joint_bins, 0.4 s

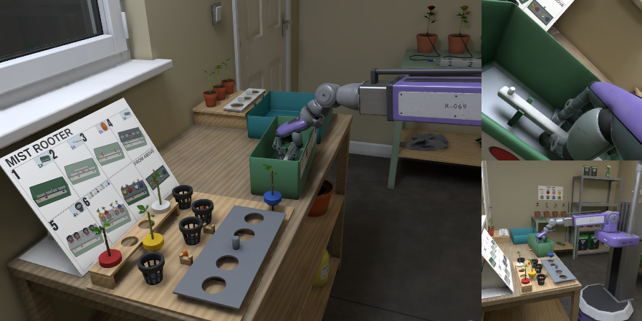R joints 15 83 58 18 -47 -28, 686 -111 51, 5 1 -100, 99 9 5, 10, tips 15 37 121, 23 62 123, 6 62 123, -7 29 64, -17 31 57. Torso joints 610. Camera 338 1007 616, 37 -82 -44, -92 -39 -5

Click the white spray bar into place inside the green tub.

128 127 128 128 128 128 54 127 119 130 128 135 128 128 135 129 128 128 129 128 128 128 128
